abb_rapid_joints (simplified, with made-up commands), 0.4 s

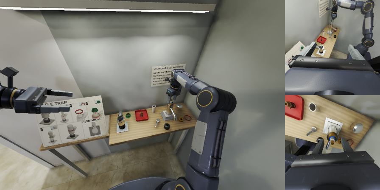R joints 6 37 -1 59 -20 82 -30, 573 -340 188, 0 0 -100, 44 -90 0, 58. L joints 5 -1 -15 85 46 95 94, 398 236 425, 24 -87 -43, -94 -32 12, 110. Torso joints 458. Base. Camera 58 -15 684, 77 -14 -62, -17 -98 0
T_ROB_R: MoveAbsJ [6.4,37.1,-0.5,58.7,-20.0,82.1,-30.4], v10, fine, tool0;
T_ROB_R: g_MoveTo 57.9;
T_ROB_L: MoveAbsJ [5.2,-1.3,-15.4,85.1,45.5,95.1,94.1], v10, fine, tool0;
T_ROB_L: g_MoveTo 110.0;
Set_torso [457.9];
Set_base [0.0,0.0,0.0];

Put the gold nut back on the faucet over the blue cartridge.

T_ROB_R: MoveAbsJ [9.5,33.3,0.9,59.4,-20.7,84.4,-42.7], v150, fine, tool0;
Set_base [-0.1,0.1,0.0];
